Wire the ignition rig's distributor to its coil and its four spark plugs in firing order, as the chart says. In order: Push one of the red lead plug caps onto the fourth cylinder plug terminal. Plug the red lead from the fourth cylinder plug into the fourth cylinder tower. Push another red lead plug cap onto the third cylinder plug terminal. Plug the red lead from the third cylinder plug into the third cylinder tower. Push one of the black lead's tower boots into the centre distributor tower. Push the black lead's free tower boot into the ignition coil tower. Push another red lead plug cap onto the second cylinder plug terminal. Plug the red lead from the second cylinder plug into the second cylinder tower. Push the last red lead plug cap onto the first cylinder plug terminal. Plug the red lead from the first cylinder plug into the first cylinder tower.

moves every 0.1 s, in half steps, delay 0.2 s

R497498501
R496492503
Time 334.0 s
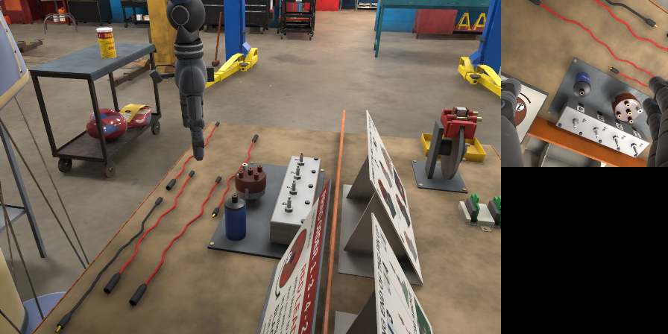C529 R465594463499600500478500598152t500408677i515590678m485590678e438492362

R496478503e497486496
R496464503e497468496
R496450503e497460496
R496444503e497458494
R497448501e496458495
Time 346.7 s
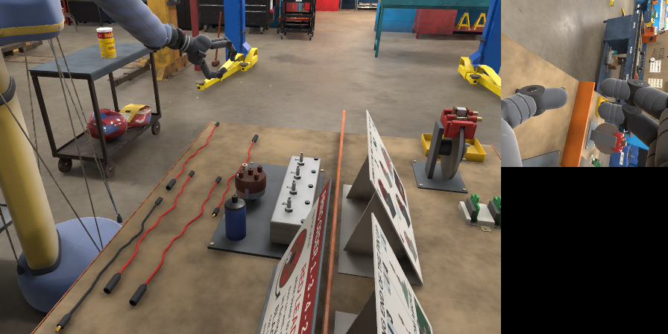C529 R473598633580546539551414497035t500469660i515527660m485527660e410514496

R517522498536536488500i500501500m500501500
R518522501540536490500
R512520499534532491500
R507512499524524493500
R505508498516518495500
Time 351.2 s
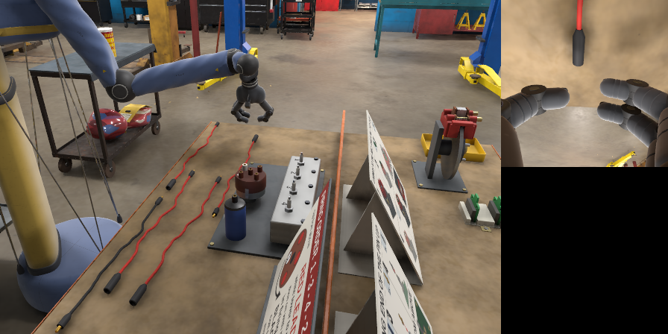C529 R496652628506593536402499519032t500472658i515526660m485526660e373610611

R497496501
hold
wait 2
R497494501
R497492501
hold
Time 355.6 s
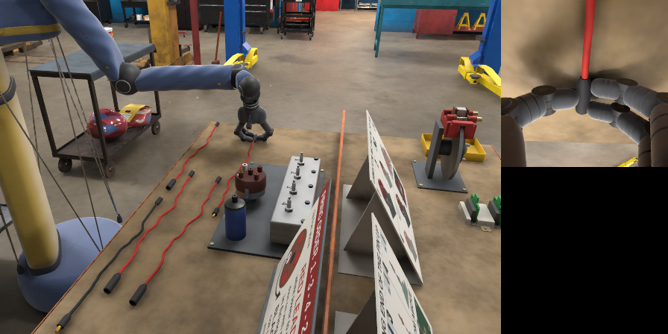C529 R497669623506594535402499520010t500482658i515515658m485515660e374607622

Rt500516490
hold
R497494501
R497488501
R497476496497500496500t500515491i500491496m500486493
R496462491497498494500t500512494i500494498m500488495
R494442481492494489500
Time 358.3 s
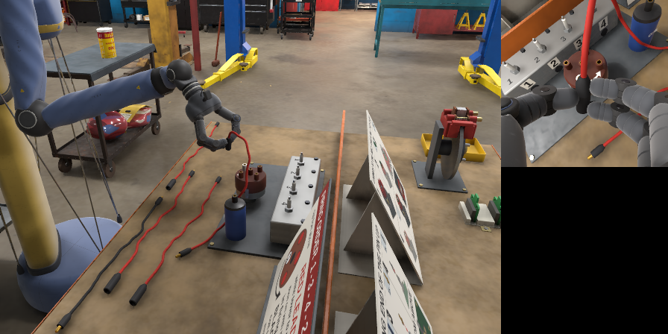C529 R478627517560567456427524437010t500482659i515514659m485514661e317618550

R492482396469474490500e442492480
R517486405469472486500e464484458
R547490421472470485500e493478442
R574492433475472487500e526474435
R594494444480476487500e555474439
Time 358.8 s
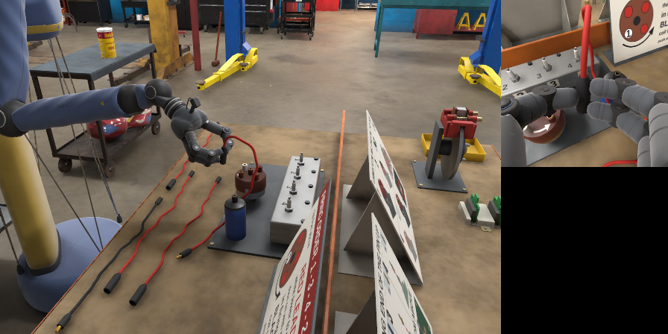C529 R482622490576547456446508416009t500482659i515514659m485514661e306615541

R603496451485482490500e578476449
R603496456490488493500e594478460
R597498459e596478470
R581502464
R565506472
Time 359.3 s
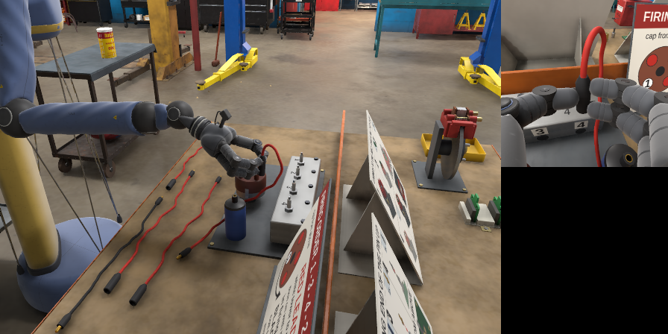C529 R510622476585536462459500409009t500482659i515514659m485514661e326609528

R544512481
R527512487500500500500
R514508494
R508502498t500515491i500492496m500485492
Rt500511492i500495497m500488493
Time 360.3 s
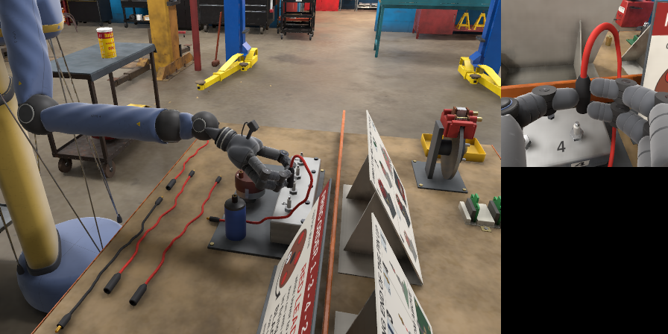C529 R523626470585536462460500409010t500482659i515515659m485514661e339606527

R496504503
R497510505
R496516507e504500500
R495520509e504500502
R496522507e504502505
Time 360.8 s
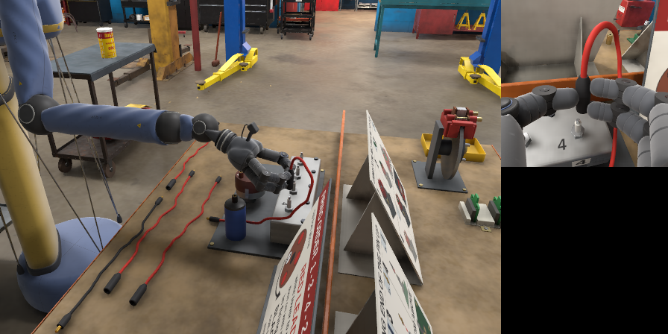C529 R523628471585536462460500409010t500482659i515515659m485514661e339606528

R497518505e508500506
R498514504e509500505
R501512503e511498501
R502514501
R500512500
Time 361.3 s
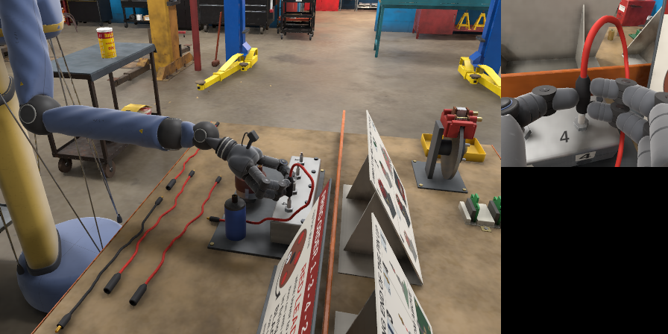C529 R523634472585536462460500409010t500482659i515515659m485514661e339607529

R497514501
R496518503
R496520503
R496520503i500494497m500487493
R496520503t500514491i500493496m500486492
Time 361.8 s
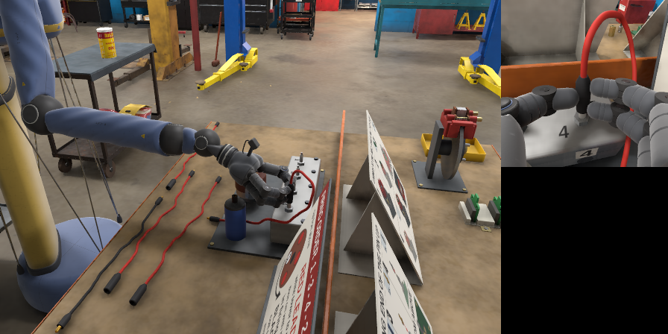C529 R523640472585536462460500409010t500482659i515515659m485514661e340607530

R496522503t500515490i500491495m500485491
R497524501t500516490m500484491
R499522502i500491496
R499518502500500500500
hold
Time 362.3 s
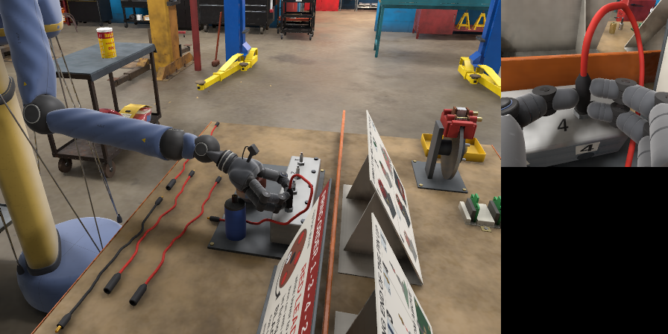C529 R523643472586535462460500409010t500482659i515514658m485515661e341608531

hold
R499510502t500512493i500493497m500489495
R499502502t500503498i500498499m500497499
R499498502t500499500i500501500m500501500
Rt500497500i500502500m500502500
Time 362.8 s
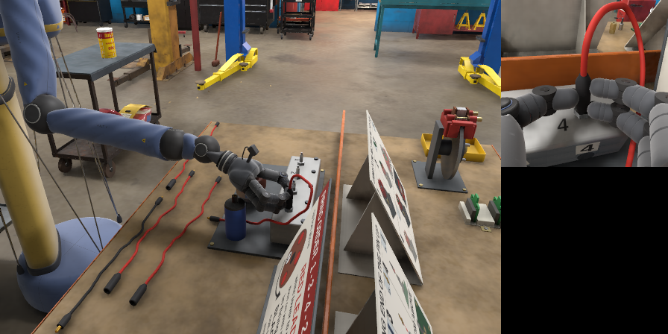C529 R523643472586536462460500409010t500482659i515514658m485514661e341608532

R499492502t500496500i500503500m500504500
R496486503t500495500i500504500m500506500e503494490
R496484503t500494500i500509501m500509500
R497484501i500509501
Ri500504501
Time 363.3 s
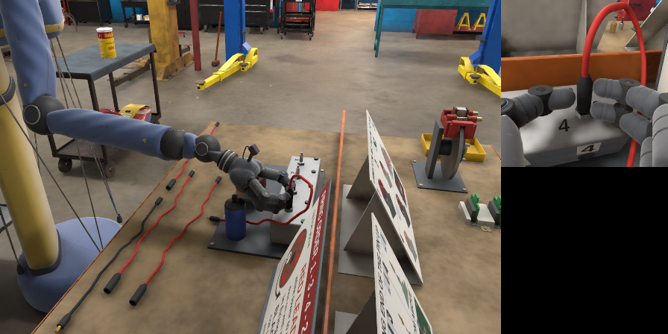C529 R523642472586536462460500409021t500476659i515520659m485521661e340608531

hold
hold
Rm500500499
R496496500
R489492503
R482488508
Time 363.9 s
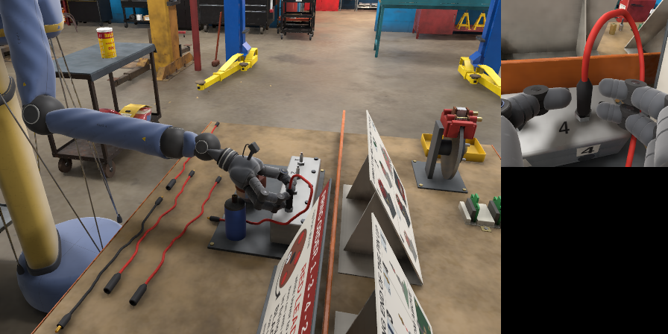C529 R523641472585536462460500409028t500474659i515524660m485525660e340608530

R471482512
R462476516500500500500t500498500i500502500m500502500
R454472523500504504500
R448472524501508510500e466508504
R446472525504514518500e478506507
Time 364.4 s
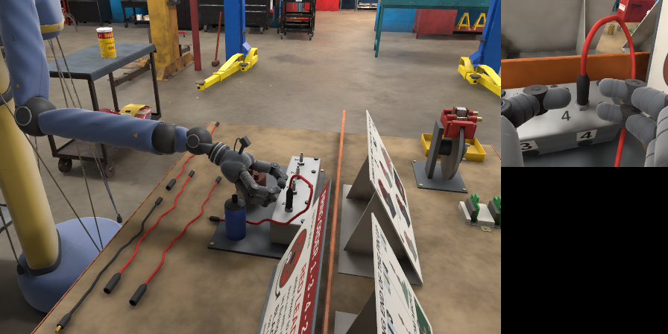C529 R515637476584537461459500409031t500472659i515526660m485526660e331610532

R444470529506522526500e494504511
R436468534508526536500e509500505
R428468536511524542500e517496493
R416464541516516543500
R408462544518508542500
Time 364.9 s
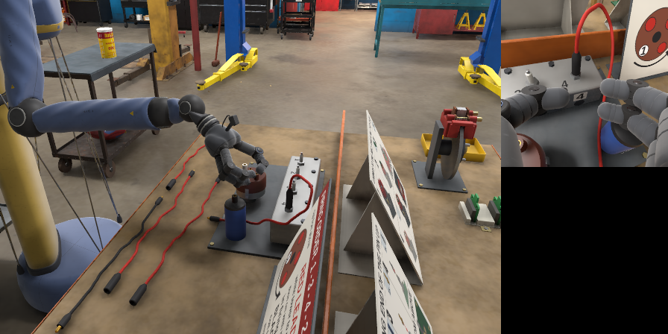C529 R497630484563560451444492418032t500472659i515526660m485527660e328611532

R416472534520496538500
R423484525520486534500
R439508517523482533500
R457530504523482533500
R472546494522482535500
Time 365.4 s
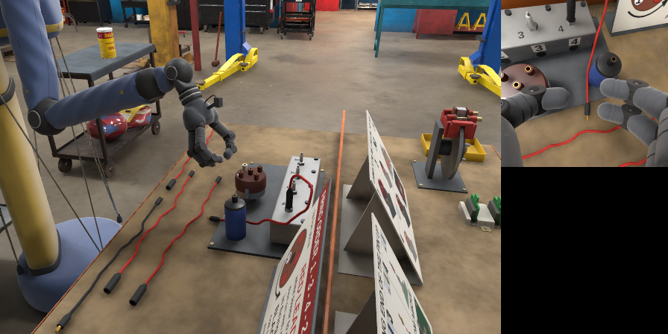C529 R476626492542584467453490413032t500472659i515526660m485527660e336619560

R477562483527486539500
R485568478529490543500e588468472
R491566479524492540500e570466449
R491560484520494534500e554470450
R491552491515498524500e533480463
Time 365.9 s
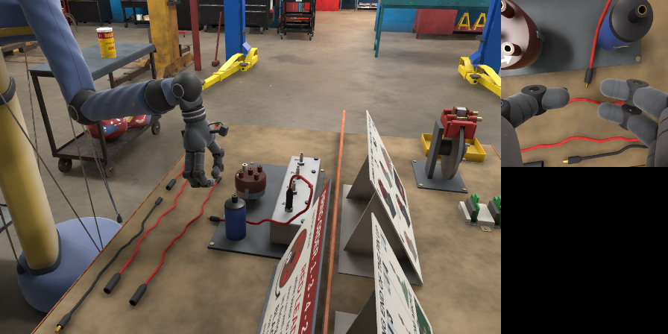C529 R470644488513599493467497406032t500472659i515526660m485527660e359614566

R495542497507500513500
R497528501502500505500
R497516501
hold
hold
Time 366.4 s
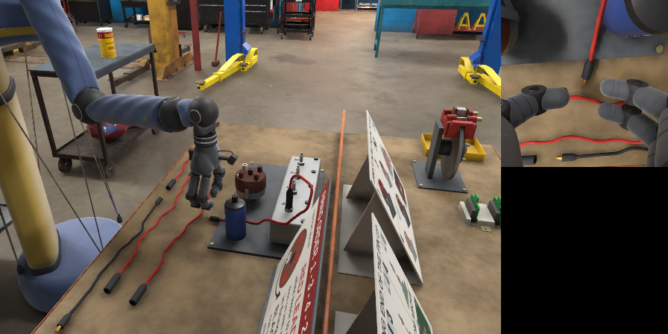C529 R469655486501600500468500405032t500472659i515526660m485527660e363612561

R500498500t500502500m500499500
R503506499t500503499i500499500
R504514497501498498500t500504498i500498499m500498499
R507524495501494498500t500501500i500499500m500499500
R511534492498494499500t500502499i500498499m500498499
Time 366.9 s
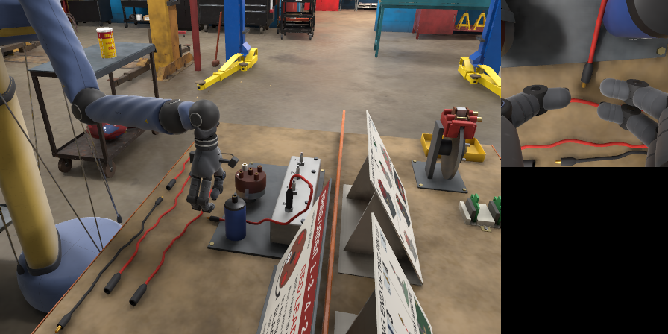C529 R470657486501600500468500405029t500474658i515526660m485526660e363612561

R511536492498496499500t500504499i500497499m500497499
R507534495i500496499m500496499
R501526498t500498501i500500501m500500501
R497520501499498497500
R497514501
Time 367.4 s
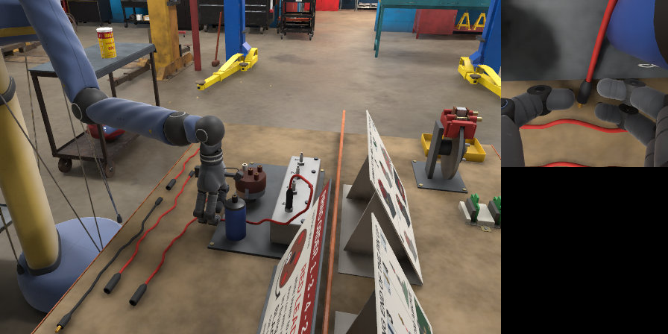C529 R473667484501600500472500404022t500478657i515522659m485522659e364611559

R497508501
Ri500502502
hold
Ri500503503
hold
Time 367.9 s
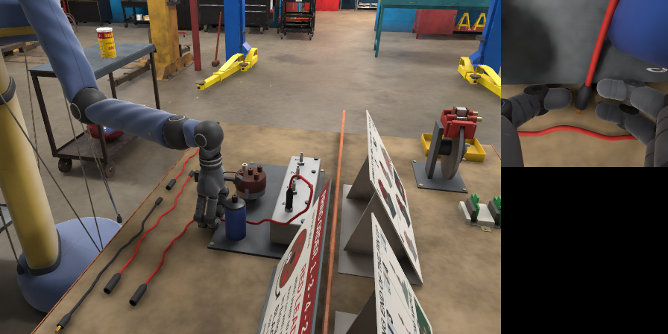C529 R473669484502600499472500404027t500474658i515523658m485524660e363611559

Rt500504500i500499503m500496500
Rt500505500i500498502m500495500
Ri500497502
R498504504t500504500i500497502m500495500
Ri500497502m500495500
Rt500503500i500497502m500495500
Rt500503500i500497502m500495500
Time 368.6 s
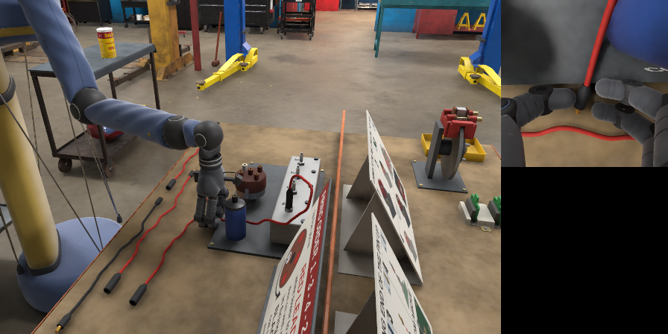C529 R473669484502600499472500404017t500480658i515520658m485518660e363611559

Rt500503500i500497502m500495500
Rt500503500m500495500
Rt500498500i500497502m500495500
Rm500501500
Ri500497502
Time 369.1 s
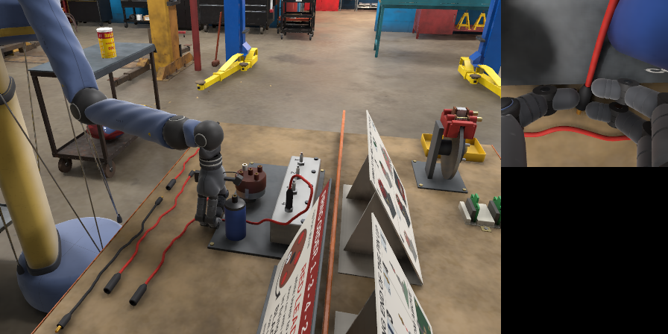C529 R473669484502600499472500404009t500483659i515516658m485512660e363611559

Rt500504499i500500501m500497499
hold
Rt500505498m500495498
Ri500500501
Rt500504498i500499501
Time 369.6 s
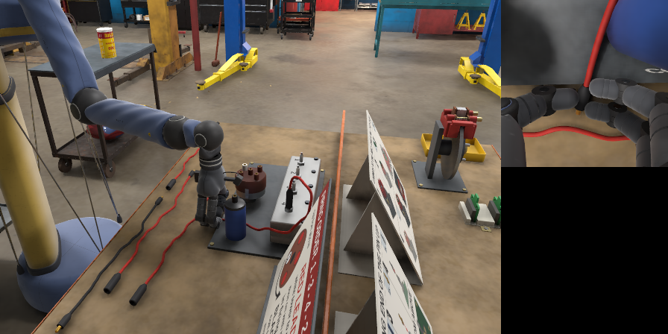C529 R473669484502600499472500404008t500482659i515515658m485511660e363611559

R496500503m500495498
R495494504t500505498i500498501
R490482506
R483468507498502499500t500506497i500497499m500494497
R472452510495504497500t500507497m500493497
R461440518494504494500
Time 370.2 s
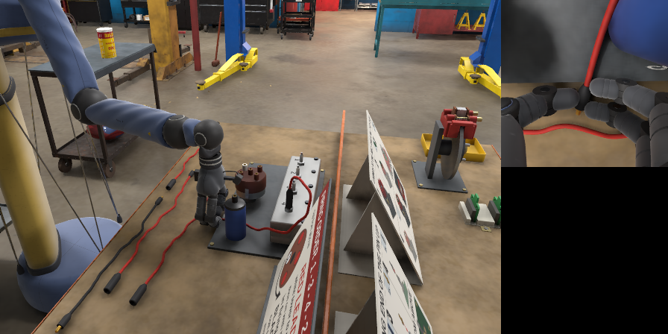C529 R472667484502600499472500404008t500483659i515515659m485511661e362612560

R449432523492506494500t500508495i500496498m500492496
R443430526490506493500
R437434528490506493500t500509495i500495498m500491496e443520526
R433440532492506494500e444518529
R430452537493506496500t500510494i500494498m500490495e441518530
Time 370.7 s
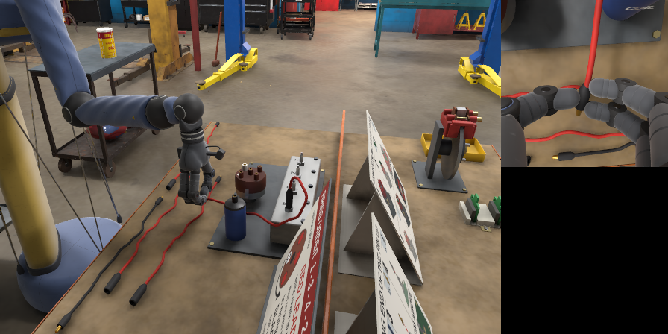C529 R460650490509599491467494406007t500483659i515514659m485511661e347619568

R425462542495506497500
R423468545497506496500t500511493i500493497m500489494
R424474548499504497500
R443488551501504498500
R467502553503504499500t500513492i500493496m500488494
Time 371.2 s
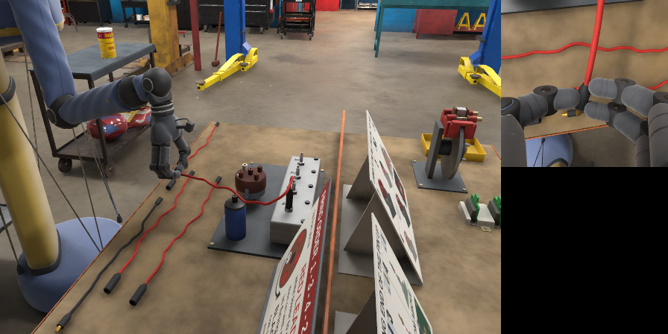C529 R440639501514598485462491408006t500483659i515513659m485511661e328623579

R498518558506504501500
R524532561508502502500
R539542562508502502500t500514491i500491495m500487493e517500516
R547544561508504502500e523498517
R544544553509502500500e525498518
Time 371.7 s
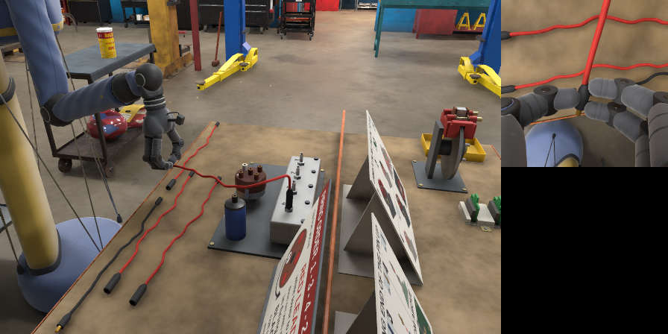C529 R438644516513598489459495409006t500483659i515513659m485511661e324624586

R536540540507502499500t500515490m500486492e521498516
R525540525
R518538509503500499500t500516490i500490495m500485492
R512538499
R510536494t500517489i500489494m500484491
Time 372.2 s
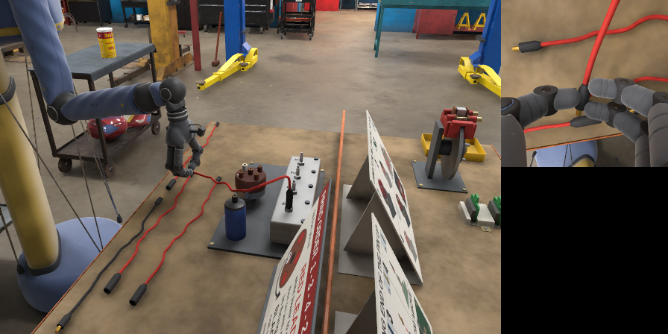C529 R449657527511599494457499410006t500483659i515513659m485511661e328624587

R506534492
R506532494
R504522497
R503514499
R501504498
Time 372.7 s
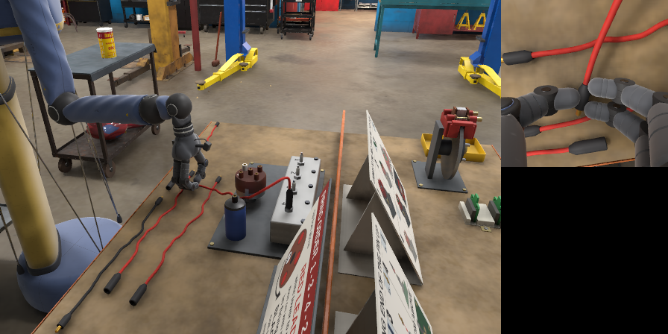C529 R452667526511599495457500410006t500483660i515513659m485511661e328624586

R498500499
hold
hold
hold
hold
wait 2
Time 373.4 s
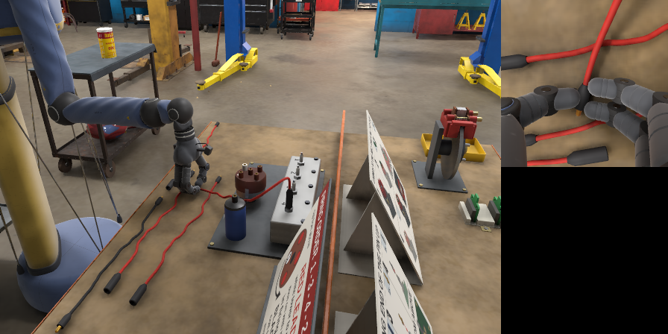C529 R452669525512599495457500410006t500483660i515513659m485511661e328624586

hold
Rt500512493i500493496m500489494
Rt500503498i500498499m500497499
Rt500499500i500501500m500501500
Rt500497500i500503500m500503500
Rt500496500i500504500m500504500
Rt500495500i500505500m500507500
Rt500488499i500514500m500514499
Rt500491499i500511500
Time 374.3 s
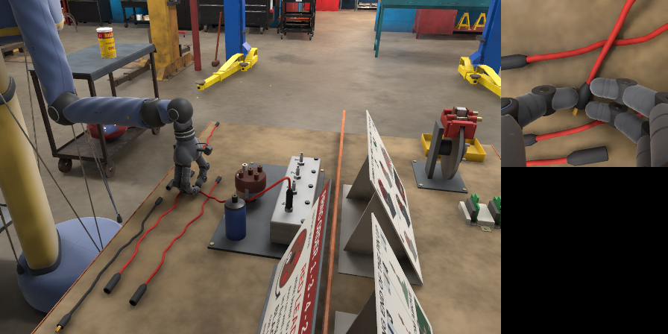C529 R452669525512599495457500410013t500480660i515517660m485514661e328624586

Rt500495499i500507500
Ri500501500m500503500
Rt500501500
hold
hold
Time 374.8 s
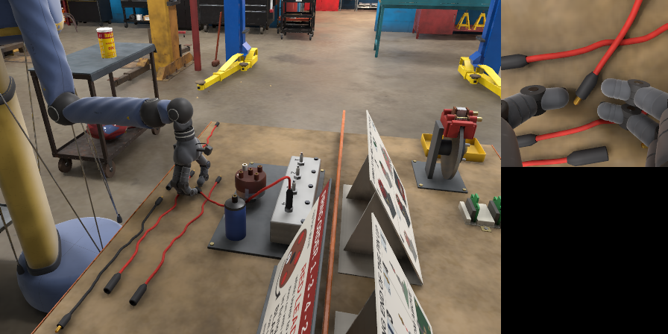C529 R452669525512599495457500410033t500472659i515527660m485526660e328624586

hold
R497496501
R497494501
R497490501
R496482503
R496474503500504500500
R494464503500510500500
R491456504500514500500
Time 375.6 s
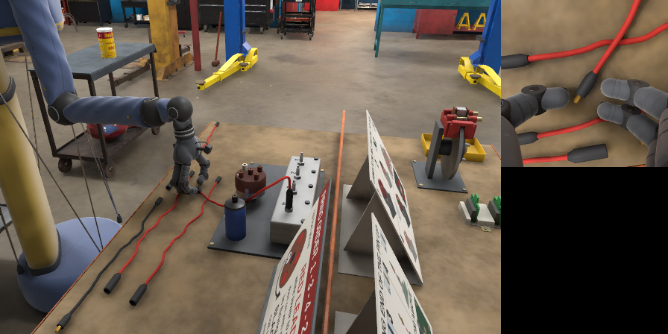C529 R452667526512599495457500410032t500472659i515527660m485526660e328624586

R487456507501520503500
R487460507503522504500
R488470505503516504500
R493480505501510503500
R496490503
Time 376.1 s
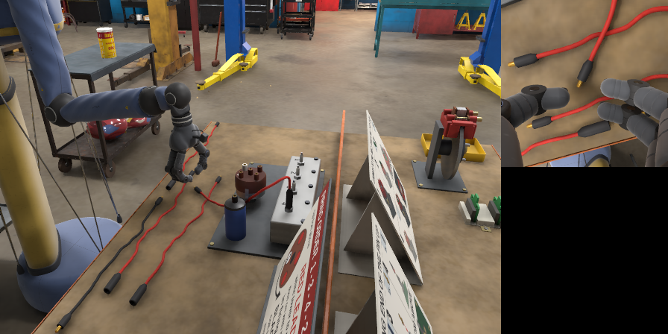C529 R449656527510599494443500418032t500472659i515527660m485526660e327624582

R497494501
hold
hold
R504504497504506502500
R508512493508514506500t500503499i500498500m500498499e540496501
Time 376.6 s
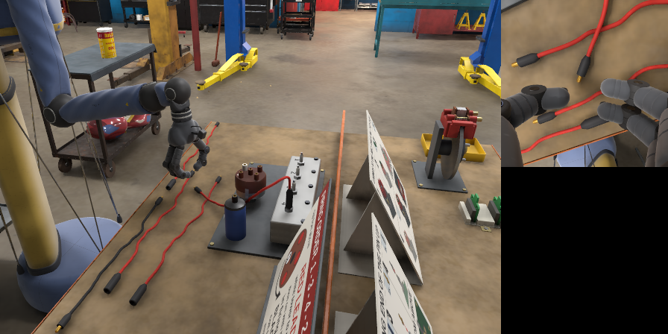C529 R449655527508599494440500420032t500472659i515527660m485526660e327624581

R516522488513524514500t500502500m500498500
R522530485517532518500t500503499m500498499
R520534484518530517500t500501500m500499500
R514534487515524515500t500502499i500498499m500498499
R506528494507514508500t500499501i500500501m500501501
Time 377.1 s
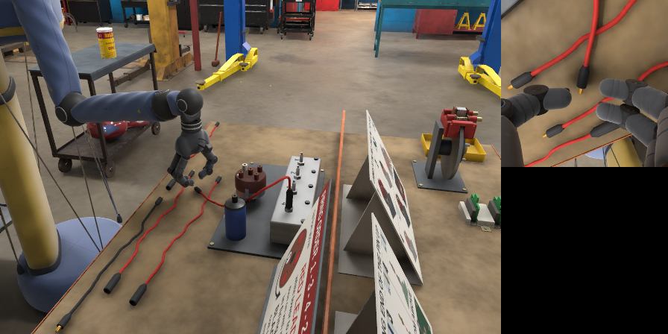C529 R454663524496600506424501435028t500474658i515525660m485525659e342621580

R501522498501506503500t500499501i500500501m500500501
R497516501500502500500t500499501i500500501
R497510501
hold
hold
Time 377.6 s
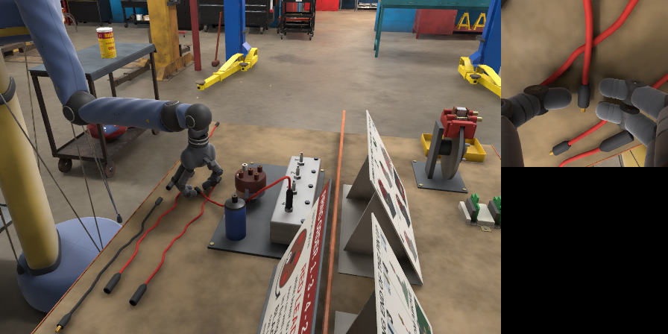C529 R455669523492599511419500441028t500474659i515525660m485525660e346620579

hold
R497498501
R497498501
R497498501
R497500501
R497502501
